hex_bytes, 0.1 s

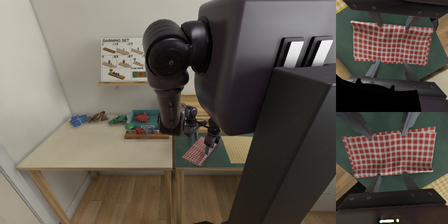R 237 649 706, -5 100 4, 62 0 78, 62. L 149 638 772, 14 98 -11, -63 0 -78, 62. Base. Camera 1482, -1 48 88, 100 2 0

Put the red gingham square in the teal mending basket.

8108108418008008007087ED7F48288008597FD6FC800800800
